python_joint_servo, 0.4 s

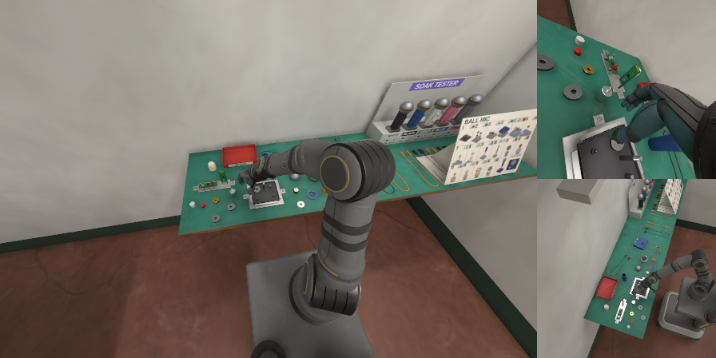R joints 21 21 37 121 25 8 -50, 471 149 860, 0 1 -100, 81 59 1, 44, tips 13 11 105, 20 67 106, 6 69 106. Torso joints 495. Base. Camera 14 145 1462, 62 -12 -78, -18 -98 0
arm.servo_j([0.370, 0.360, 0.640, 2.119, 0.439, 0.148, -0.874])
arm.gripper.move(0.044)
arm.move_thumb(0.013, 0.011, 0.105)
arm.move_index(0.020, 0.067, 0.106)
arm.move_middle(0.006, 0.069, 0.106)
torso.move(0.495)
base.move(0.000, 0.000, 0.000)

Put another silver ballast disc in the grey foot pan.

arm.servo_j([0.108, 0.399, 0.646, 2.130, 0.435, 0.115, -0.902])
arm.move_middle(0.006, 0.068, 0.105)
